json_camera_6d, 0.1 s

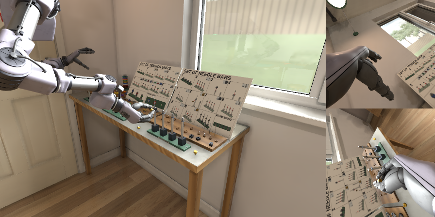R -56 5 843, 73 -19 66, 41 90 -18, 8, tips 16 36 124, 21 59 125, 5 60 125, -12 43 56, -28 40 51. L -490 -325 1252, 84 22 49, -41 86 31, 96, tips 15 12 123, 26 -105 124, 5 -106 125, -16 -106 122, -40 -102 103. Base. Camera 434, 1 -94 -35
{"right": {"position": [-0.056, 0.005, 0.843], "rotation": [0.552, -0.401, -0.731, 0.406, 0.895, -0.185], "gripper": 0.008, "thumb": [0.016, 0.036, 0.124], "index": [0.021, 0.059, 0.125], "middle": [0.005, 0.060, 0.125], "ring": [-0.012, 0.043, 0.056], "little": [-0.028, 0.040, 0.051]}, "left": {"position": [-0.490, -0.325, 1.252], "rotation": [0.356, 0.459, -0.814, -0.406, 0.861, 0.307], "gripper": 0.096, "thumb": [0.015, 0.012, 0.123], "index": [0.026, -0.105, 0.124], "middle": [0.005, -0.106, 0.125], "ring": [-0.016, -0.106, 0.122], "little": [-0.040, -0.102, 0.103]}, "base": [0.000, 0.000, 0.000]}

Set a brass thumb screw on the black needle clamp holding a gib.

{"right": {"position": [-0.056, 0.005, 0.843], "rotation": [0.553, -0.401, -0.731, 0.405, 0.895, -0.185], "gripper": 0.009, "thumb": [0.016, 0.035, 0.124], "index": [0.021, 0.059, 0.125], "middle": [0.005, 0.061, 0.125], "ring": [-0.012, 0.043, 0.057], "little": [-0.028, 0.041, 0.051]}, "left": {"position": [-0.490, -0.325, 1.252], "rotation": [0.356, 0.458, -0.814, -0.408, 0.860, 0.306], "gripper": 0.096, "thumb": [0.015, 0.012, 0.123], "index": [0.026, -0.105, 0.124], "middle": [0.005, -0.106, 0.125], "ring": [-0.016, -0.106, 0.122], "little": [-0.040, -0.102, 0.103]}, "base": [0.000, 0.000, 0.000]}
